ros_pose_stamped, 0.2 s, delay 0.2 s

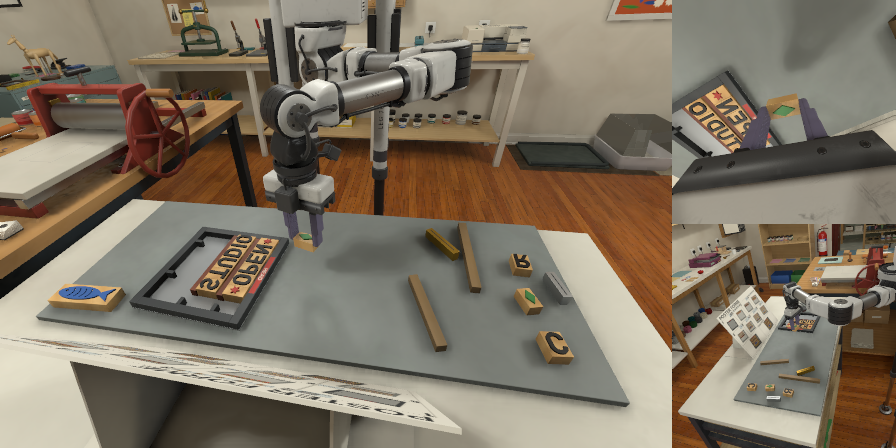R 721 54 111, 0 1 -100, 31 95 1, 41. Base. Camera 1160 204 469, -79 -16 -59, -17 98 -4
pose: {position: {x: 0.7205, y: 0.0537, z: 0.1106}, orientation: {x: 0.159, y: 0.987, z: 0.005, w: 0.000}}
gripper: {position: 0.0411}
base: {forward: 0.0000, left: 0.0000, turn_left: 0.000}

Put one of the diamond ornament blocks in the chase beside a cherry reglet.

pose: {position: {x: 0.6874, y: -0.0605, z: 0.1094}, orientation: {x: 0.097, y: 0.995, z: 0.000, w: 0.001}}
gripper: {position: 0.0325}
base: {forward: -0.0001, left: 0.0000, turn_left: 0.000}
